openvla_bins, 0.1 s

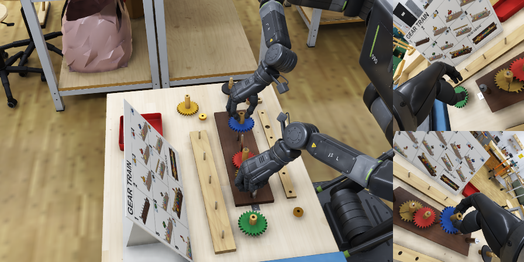R 143 -48 1355, 1 71 70, -99 10 -8, 12, tips 15 33 124, 23 60 125, 6 61 125, -10 41 57, -22 41 52. L 158 151 1209, 1 71 70, 99 -10 8, 29, tips 15 -25 124, 23 -68 125, 6 -69 125, -10 -41 66, -22 -40 59. Base. Camera 1084, -2 -72 -70

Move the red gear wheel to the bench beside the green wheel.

122 115 140 128 128 128 0 128 128 128 128 127 127 128 128 128 128 129 127 128 129 127 128 116 141 128 128 128 77 128 128 128 128 128 128 128 128 128 128 128 128 128 128 128 128 128 128
